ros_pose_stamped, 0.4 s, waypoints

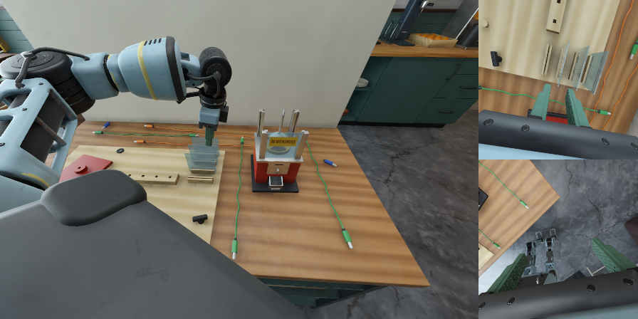R 378 -280 405, -1 1 -100, 0 -100 -1, 110. L 470 350 180, -8 15 -98, 87 49 0, 26. Base. Head 32 45. Camera 154 43 520, 60 37 -71, 53 -85 0
right_pose: {position: {x: 0.3782, y: -0.2804, z: 0.4050}, orientation: {x: -1.000, y: -0.002, z: 0.005, w: 0.003}}
right_gripper: {position: 0.1100}
left_pose: {position: {x: 0.4701, y: 0.3504, z: 0.1800}, orientation: {x: -0.504, y: -0.859, z: -0.046, w: 0.075}}
left_gripper: {position: 0.0262}
base: {forward: 0.0000, left: 0.0000, turn_left: 0.000}
head: {pan: 0.560, tilt: 0.789}

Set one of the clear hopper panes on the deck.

right_pose: {position: {x: 0.3784, y: -0.2806, z: 0.4054}, orientation: {x: -1.000, y: -0.002, z: 0.004, w: 0.003}}
left_pose: {position: {x: 0.4529, y: 0.3912, z: 0.1178}, orientation: {x: -0.503, y: -0.858, z: -0.053, w: 0.091}}
base: {forward: 0.0001, left: -0.0001, turn_left: 0.000}
